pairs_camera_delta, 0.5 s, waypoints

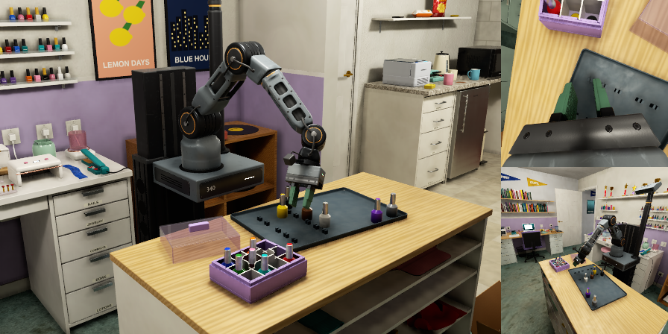R 136 99 1372, -23 95 -20, -89 -12 43, 29. Base. Camera 622, 0 -95 -30

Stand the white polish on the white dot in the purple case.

position x=+88 y=-28 z=+95 rotation rx=-2.4 ry=-0.7 rz=+1.5 | base forward=+0 left=+0 turn_left=+0.0
